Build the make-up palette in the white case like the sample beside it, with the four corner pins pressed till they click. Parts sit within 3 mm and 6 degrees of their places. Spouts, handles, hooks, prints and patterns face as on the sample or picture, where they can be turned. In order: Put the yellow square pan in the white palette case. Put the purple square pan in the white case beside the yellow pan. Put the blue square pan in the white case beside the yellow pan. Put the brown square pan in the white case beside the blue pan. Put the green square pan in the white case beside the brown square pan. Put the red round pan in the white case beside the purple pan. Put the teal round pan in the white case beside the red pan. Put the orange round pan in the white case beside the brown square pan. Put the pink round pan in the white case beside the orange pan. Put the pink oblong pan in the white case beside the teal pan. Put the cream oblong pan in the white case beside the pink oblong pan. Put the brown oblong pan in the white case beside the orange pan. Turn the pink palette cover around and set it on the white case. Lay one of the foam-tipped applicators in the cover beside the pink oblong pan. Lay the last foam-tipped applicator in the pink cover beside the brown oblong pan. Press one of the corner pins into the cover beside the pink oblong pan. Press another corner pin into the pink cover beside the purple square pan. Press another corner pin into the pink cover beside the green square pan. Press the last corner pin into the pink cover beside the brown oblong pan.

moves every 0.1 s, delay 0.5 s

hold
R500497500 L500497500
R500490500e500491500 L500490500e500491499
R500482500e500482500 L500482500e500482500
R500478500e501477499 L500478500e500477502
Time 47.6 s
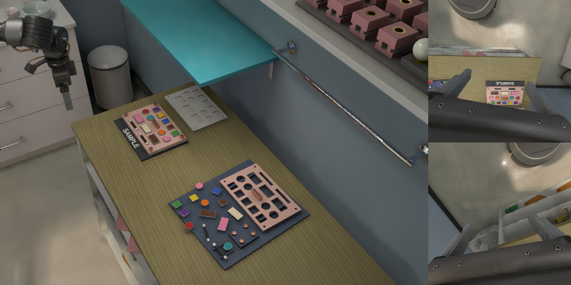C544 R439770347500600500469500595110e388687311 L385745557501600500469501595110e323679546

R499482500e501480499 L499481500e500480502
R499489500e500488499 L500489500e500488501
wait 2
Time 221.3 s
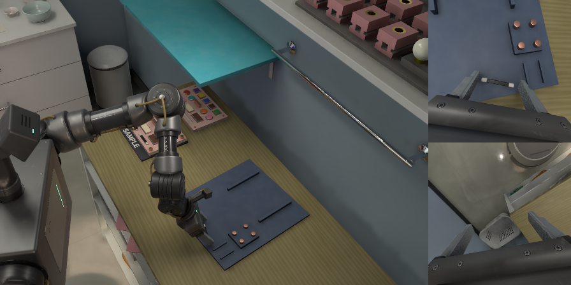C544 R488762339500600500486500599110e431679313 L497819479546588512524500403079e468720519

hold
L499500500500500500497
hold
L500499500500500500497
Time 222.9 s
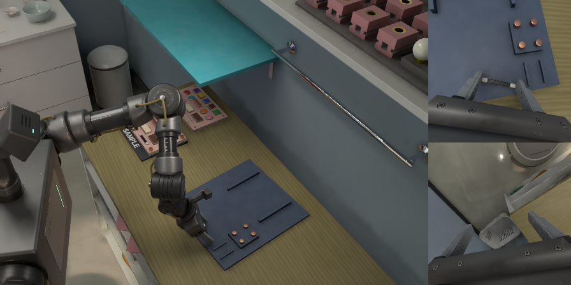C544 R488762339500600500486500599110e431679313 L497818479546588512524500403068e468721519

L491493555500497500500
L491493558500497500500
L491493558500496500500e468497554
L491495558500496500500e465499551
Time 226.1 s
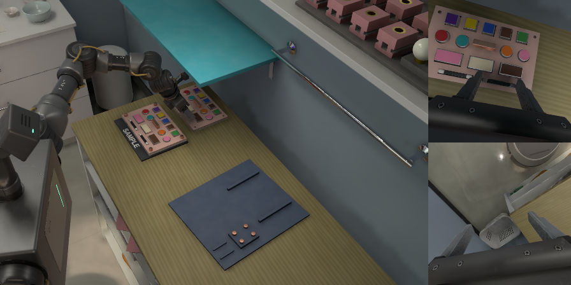C544 R488762339500600500486500599110e431679313 L477813619541588524551500414068e389736597

L500506499
L500506499
L500507500
hold
hold
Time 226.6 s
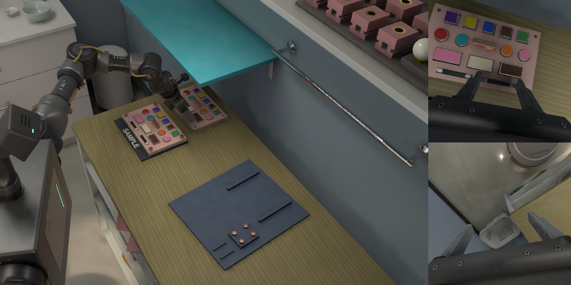C544 R488762339500600500486500599110e431679313 L477815619541588525551500414068e390736597

hold
L499500499500500500506
hold
L500500500
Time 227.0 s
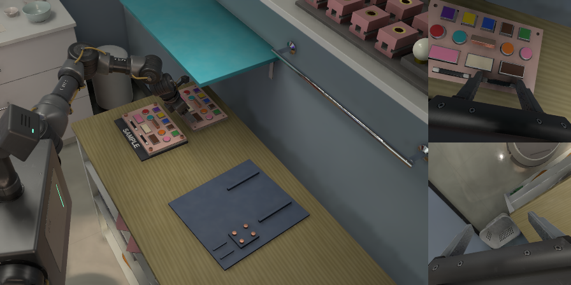C544 R488762339500600500486500599110e431679313 L478817619541588525551500414068e390737596

hold
L500499500
L500493500
L500487499
L503487491500499500500
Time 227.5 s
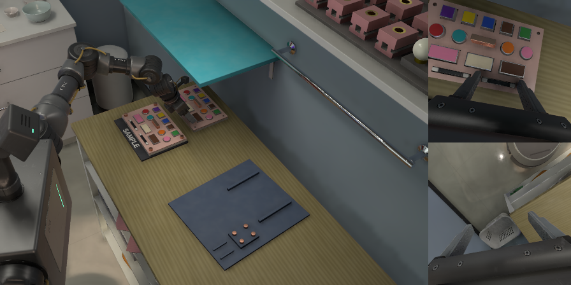C544 R488762339500600500486500599110e431679313 L477817619541588525551500414074e390737597

L507492482500498500497
L512495470500497500500
L516494461500497500497
L519493452500497500500
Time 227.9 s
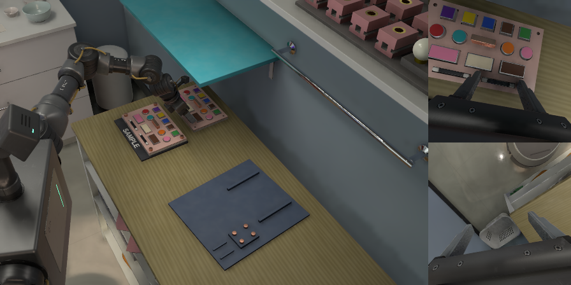C544 R488762339500600500486500599110e431679313 L477817619541588525551500414074e390737597

L521492447500497500497e534486491
L522492445500497500500e539484488
L522492446500497500497e544484484
L521496446500497501500
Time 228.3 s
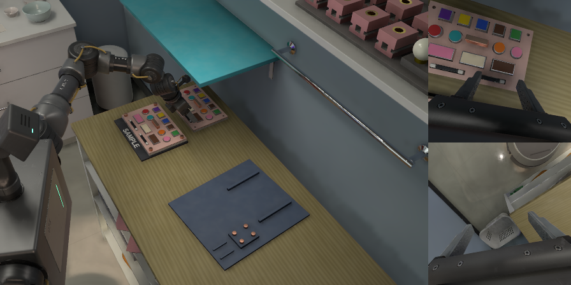C544 R488762339500600500486500599110e431679313 L480813612540588526553500416071e392736596

L521498445500496500497
L521500445500496500500
L522500445500497500497
L522500445500497500500e550490464
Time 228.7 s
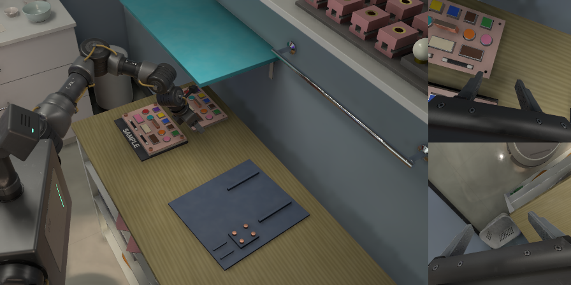C544 R488762339500600500486500599110e431679313 L488810592540588527557500418065e405731593

L522499445500497500497e548489460
L521499445500496500500e546486455
L521500445499496500497e544486450
L522499446500497500500
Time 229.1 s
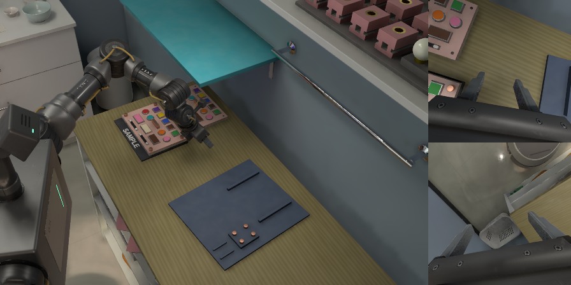C544 R488762339500600500486500599110e431679313 L496809570538588530561500421059e424726584

L521500446500497500497e537491445
L521500445500497500500e533490442
L522499446500497500497e528494444
L522500445500497500500e525501444
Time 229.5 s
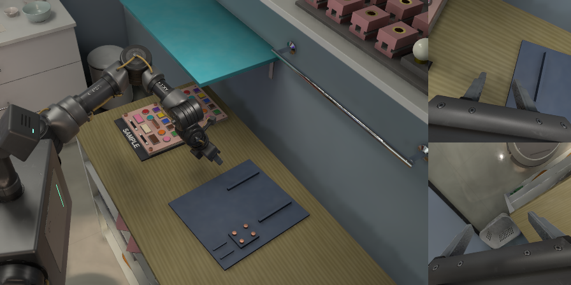C544 R488762339500600500486500599110e431679313 L504809548537588531565500424053e443722568

L521502446500497500497e522505443
L521503445500496500500e518502438
L521503447500496500497e514504438
L519502451500497500500e510506443
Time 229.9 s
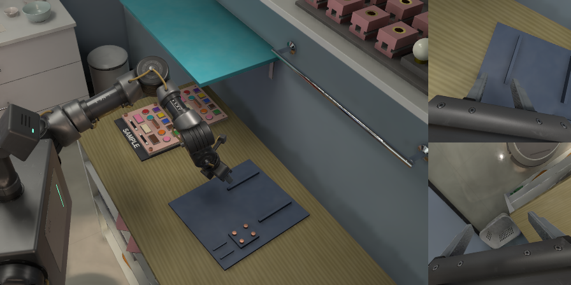C544 R488762339500600500486500599110e431679313 L513809526535588533568500427047e458718546

L516503458500497499497
L512502470
L508502480499498500497
L504500491
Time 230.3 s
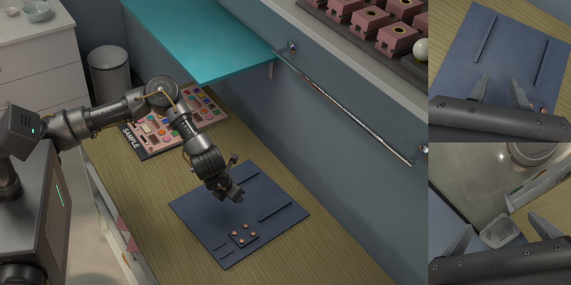C544 R488762339500600500486500599110e431679313 L521809504533588535572500430041e467719523

L502500497500499500497
L500499500
L500500500500500499497
hold
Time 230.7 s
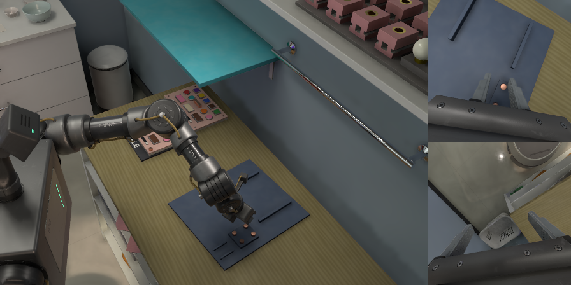C544 R488762339500600500486500599110e431679313 L527811487532588536574500433035e470722503

hold
L500504500
L500509500
L500512500
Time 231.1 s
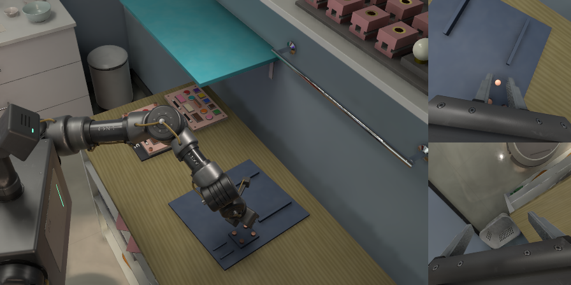C544 R488762339500600500486500599110e431679313 L528811485531588536576500434029e470723499

L500513500
L499511500
L499507500
L500503500
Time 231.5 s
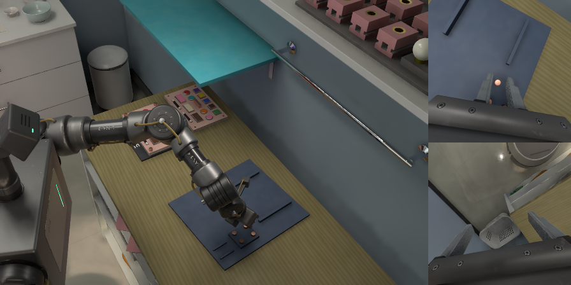C544 R488762339500600500486500599110e431679313 L529811484532588536575500434026e470723499

hold
hold
L500500500500500500474
hold
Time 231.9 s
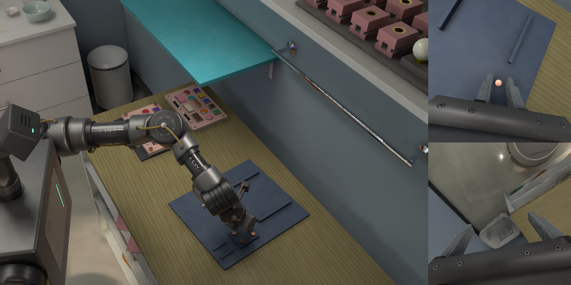C544 R488762339500600500486500599110e431679313 L528816484532588536575500434026e471727499

hold
hold
L499499500
L499493500
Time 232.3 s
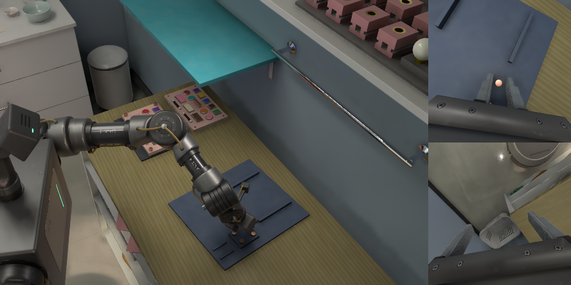C544 R488762339500600500486500599110e431679313 L529817484532588536575500434026e471728499

L499487502
L496487509
L492490518
L487495530500501501500
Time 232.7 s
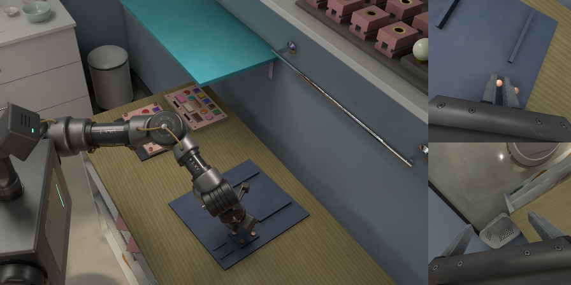C544 R488762339500600500486500599110e431679313 L529817484532588536575500434013e471728499

L483497540
L479498549e491486549
L476498553
L475498555
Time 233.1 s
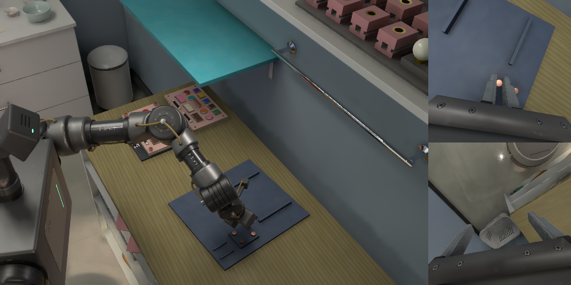C544 R488762339500600500486500599110e431679313 L527813486532588536575500434013e470725501

L475498557
L475498557500501500500
L475498556e474492552
L475498554
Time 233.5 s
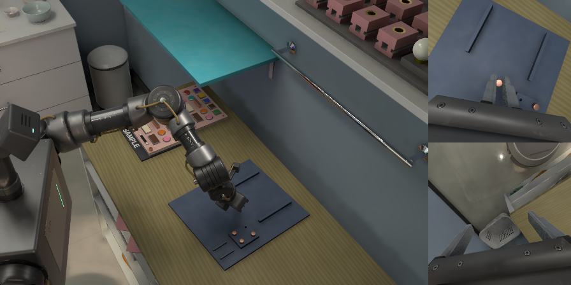C544 R488762339500600500486500599110e431679313 L521812503532588536575500434013e468720517

L476497555
L476498555
L476498556
L475498555e457509548
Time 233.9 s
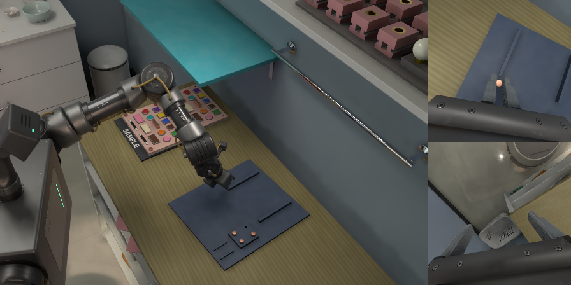C544 R488762339500600500486500599110e431679313 L511811525532588535574500433013e461717539

L475498556500501500500e454512546
L475497556
L476497555e450513538
L476498554e450519534
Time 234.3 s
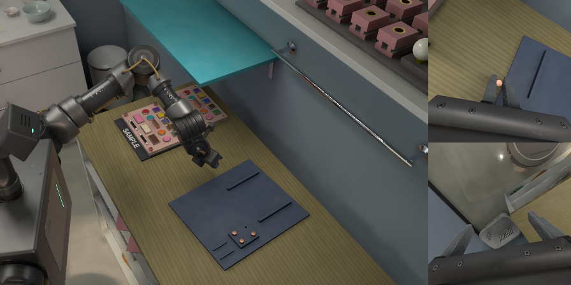C544 R488762339500600500486500599110e431679313 L502810547532588535574500433013e449715559

L476498555e449519530
L475499556e448519526
L475500556500501500500e451519521
L475501555e453520517
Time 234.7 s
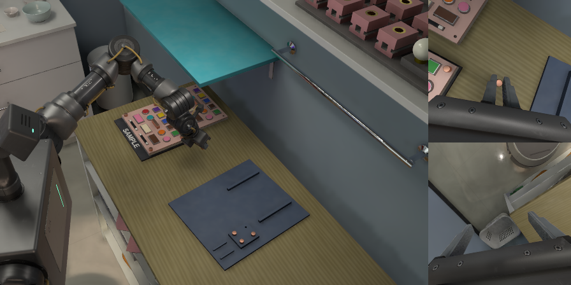C544 R488762339500600500486500599110e431679313 L492809570533588535573500432013e431719578

L476502555e458518513
L476503555501500500500e464515509
L476503555
L476503555
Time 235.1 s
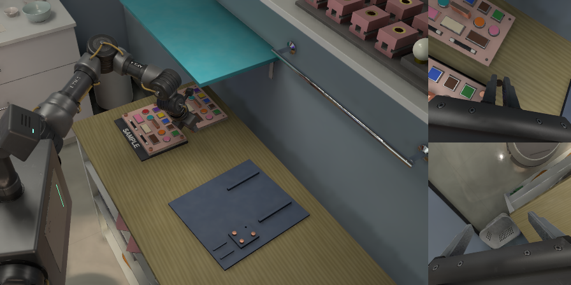C544 R488762339500600500486500599110e431679313 L483808592533588535573500432013e410726590

L476502555
L475503555500501500500
L476503554
L479502549
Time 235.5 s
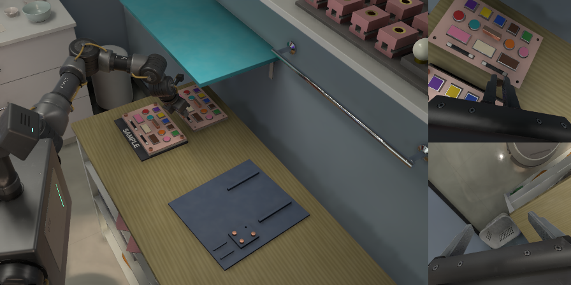C544 R488762339500600500486500599110e432678312 L473809614533588535573500431013e393733596

L482502542
L487504531501500500500
L491506520
L495505510
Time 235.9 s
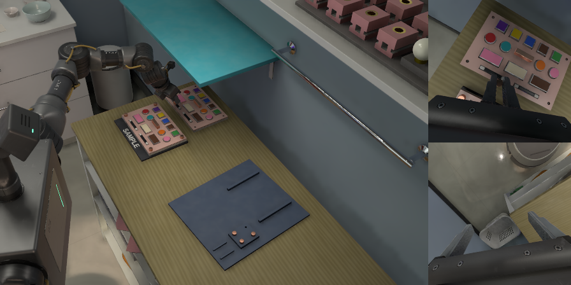C544 R488762339500600500486500599110e431679313 L464810636533588534572500431013e383737597

hold
L500500500
hold
hold
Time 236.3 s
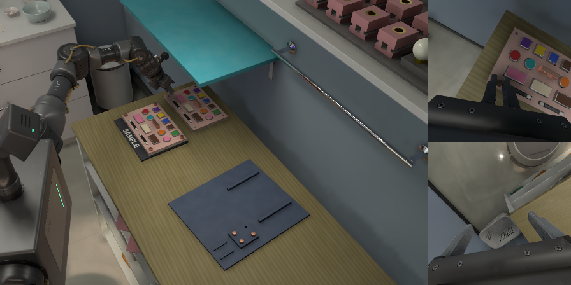C544 R488762339500600500486500599110e431679313 L457812651533588534572500431013e382739597

L500501500
L499503500
L499505500
L500506500
L500507500
L500508499
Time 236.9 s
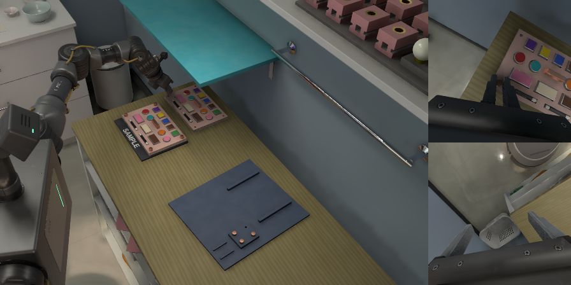C544 R488762339500600500486500599110e431679313 L456813653533588535572500431013e382739597

L500509500
L501510501500501500500
L501513501
L501515502
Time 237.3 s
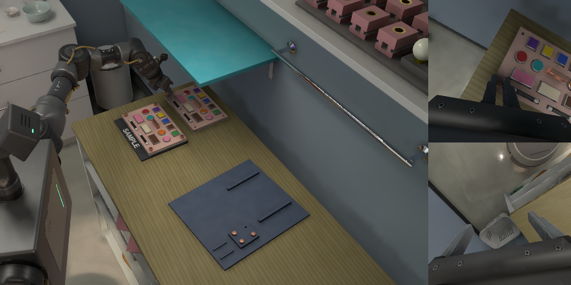C544 R488762339500600500486500599110e431679313 L456815653533588535572500431013e382739597

hold
hold
hold
L500507501
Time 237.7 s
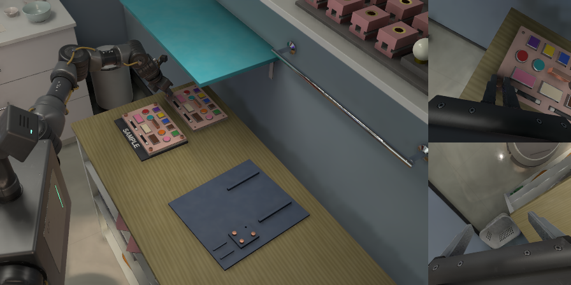C544 R487762338500600500486500599110e431679313 L456816653534587535572500430013e383740597

L500504500
L500501500
L500499500
hold
hold
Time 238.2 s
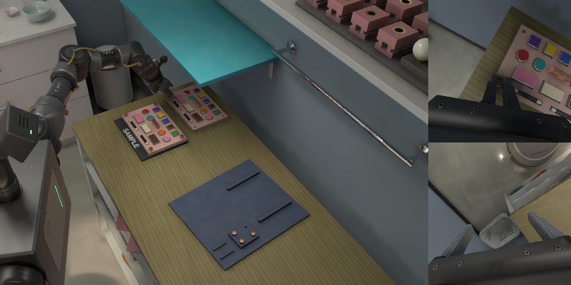C544 R487762338500600500486500599110e431679313 L456817653534587535572500430013e383740597

L501499500500500500510
L501499500500500500508
hold
hold
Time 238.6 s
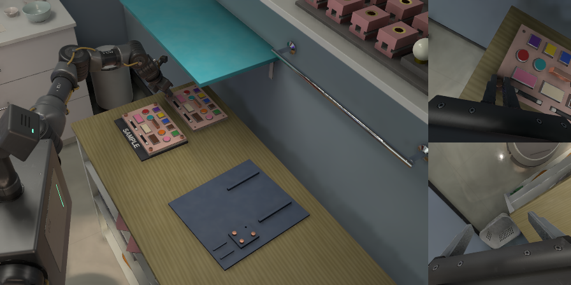C544 R488762339500600500486500599110e431679313 L456817653534588535572500430013e382740597

L499498499
L499493499
L500487498
L504486492501500499500
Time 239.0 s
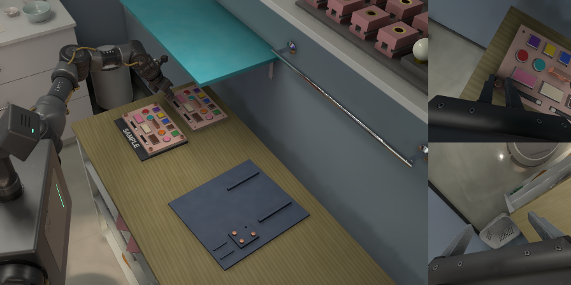C544 R488762339500600500486500599110e431679313 L457817653533588535571500430021e383740597

L507489483501501499504
L510493471501501498500
L514496461501502498500
L517496453502502498500
